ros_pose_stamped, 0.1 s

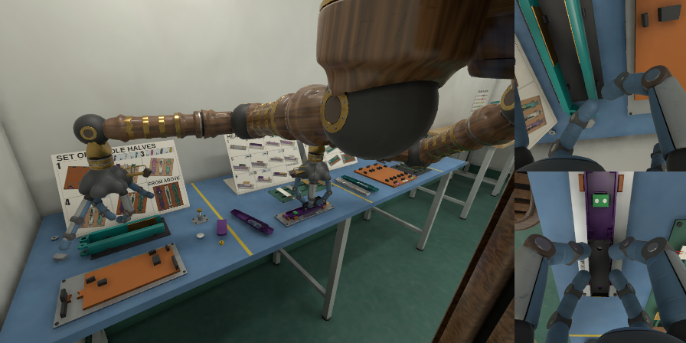R 554 -58 855, -1 0 -100, 81 -59 0, 42, tips 0 -31 177, 29 0 177, 1 30 178, -32 -2 178. L 599 642 914, 0 0 -100, -70 -71 0, 12, tips 0 16 163, 143 0 160, 0 -16 163, -146 0 158. Base. Camera -125 494 1339, 84 -38 -39, -40 -91 2
right_pose: {position: {x: 0.5541, y: -0.0579, z: 0.8549}, orientation: {x: 0.892, y: 0.453, z: -0.003, w: 0.001}}
right_gripper: {position: 0.0417}
right_thumb: {thumb_x: 0.0000, thumb_y: -0.0309, thumb_z: 0.1775}
right_index: {index_x: 0.0287, index_y: 0.0002, index_z: 0.1774}
right_middle: {middle_x: 0.0015, middle_y: 0.0304, middle_z: 0.1784}
right_ring: {ring_x: -0.0324, ring_y: -0.0019, ring_z: 0.1783}
left_pose: {position: {x: 0.5986, y: 0.6424, z: 0.9139}, orientation: {x: 0.925, y: -0.381, z: -0.001, w: 0.000}}
left_gripper: {position: 0.0123}
left_thumb: {thumb_x: 0.0000, thumb_y: 0.0160, thumb_z: 0.1632}
left_index: {index_x: 0.1435, index_y: 0.0002, index_z: 0.1599}
left_middle: {middle_x: -0.0001, middle_y: -0.0158, middle_z: 0.1628}
left_ring: {ring_x: -0.1455, ring_y: -0.0001, ring_z: 0.1579}
base: {forward: 0.0000, left: 0.0000, turn_left: 0.000}

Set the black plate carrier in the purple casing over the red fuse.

right_pose: {position: {x: 0.5539, y: -0.0579, z: 0.8461}, orientation: {x: 0.891, y: 0.454, z: -0.003, w: 0.000}}
right_gripper: {position: 0.0392}
right_thumb: {thumb_x: 0.0000, thumb_y: -0.0306, thumb_z: 0.1773}
right_index: {index_x: 0.0284, index_y: 0.0003, index_z: 0.1774}
right_middle: {middle_x: -0.0008, middle_y: 0.0283, middle_z: 0.1769}
right_ring: {ring_x: -0.0289, ring_y: 0.0000, ring_z: 0.1768}
left_pose: {position: {x: 0.5986, y: 0.6425, z: 0.9141}, orientation: {x: 0.925, y: -0.381, z: -0.001, w: 0.000}}
left_thumb: {thumb_x: 0.0000, thumb_y: 0.0154, thumb_z: 0.1632}
left_index: {index_x: 0.1471, index_y: 0.0002, index_z: 0.1563}
left_middle: {middle_x: -0.0001, middle_y: -0.0160, middle_z: 0.1629}
left_ring: {ring_x: -0.1456, ring_y: -0.0002, ring_z: 0.1578}
base: {forward: -0.0002, left: 0.0001, turn_left: 0.000}
